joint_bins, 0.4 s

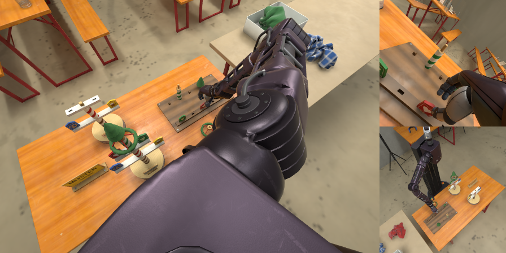R joints 48 76 -116 88 -30 -23 138, 333 -454 96, 0 0 -100, 97 -26 0, 22, tips 13 22 104, 20 57 105, 5 57 105, -8 34 56, -18 33 51. Torso joints 781. Base. Head -50 65. Camera 89 -50 779, 27 -32 -91, -77 -64 0

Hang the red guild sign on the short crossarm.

104 104 135 93 87 127 177 70 128 128 128 128 128 128 128 128 128 128 128 128 128 128 128 129 128 128 128 128 128
